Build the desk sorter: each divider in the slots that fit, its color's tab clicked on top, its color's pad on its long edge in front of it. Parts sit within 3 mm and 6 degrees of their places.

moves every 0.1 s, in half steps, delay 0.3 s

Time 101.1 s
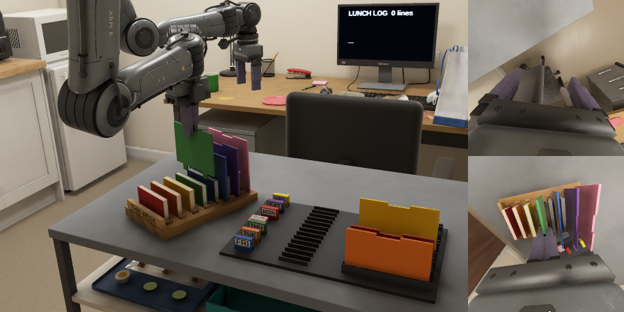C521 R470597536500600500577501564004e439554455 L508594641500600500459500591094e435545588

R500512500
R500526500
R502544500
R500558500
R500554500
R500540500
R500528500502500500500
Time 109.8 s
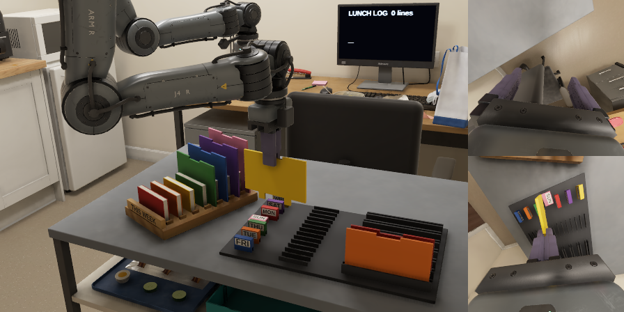C521 R512600497501600500561500580004e437554459 L508594641500600500459500591094e435545588

R406486554500512500500
R410490561500512502500
R415494565502512502500
R421498567502512500500
R427504567500512500500
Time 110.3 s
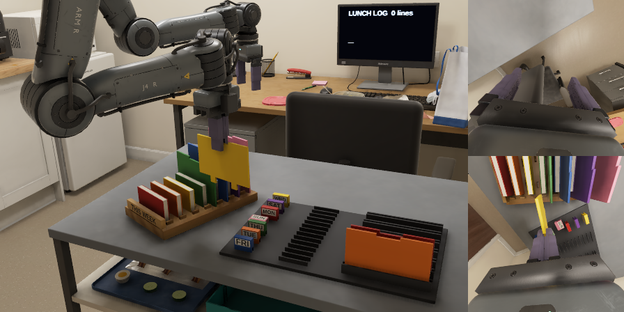C521 R485596510501600499569500572004e426551449 L508594641500600500459500591094e435545588

R442512560500508500500e531510515
R456518548500504500500e532508513
R475520529e530506503
R491520514e524504495
R498512504
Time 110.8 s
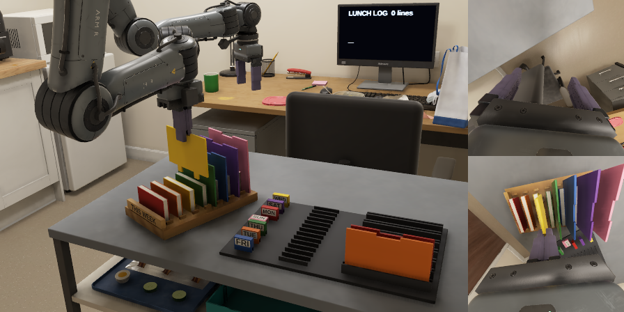C521 R466597527501600500576500565004e433553447 L508594641500600500459500591094e435545588

R500504500
R500500500500502500500
R502500500
R502500500500500500500
hold
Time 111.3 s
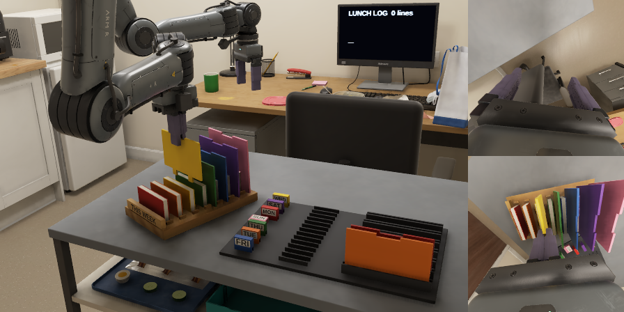C521 R463600530500600500576500565004e438554447 L508594641500600500459500591094e435545588

hold
R500512500
R500526500
R502544498e535504481
R502556500e545504478
